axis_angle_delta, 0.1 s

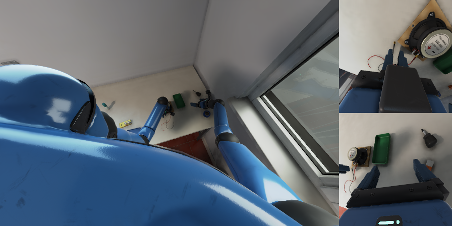R 652 23 105, 30 64 -71, 80 -57 -18, 94. L 455 243 45, 3 4 -100, 93 -36 1, 17. Camera 88 25 924, 41 18 -89, 40 -92 0

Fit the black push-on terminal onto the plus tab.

right position: 0.0 0.0 0.0
left position: -0.4 0.3 -0.6; rotation: -0.62 0.40 0.67 3.1
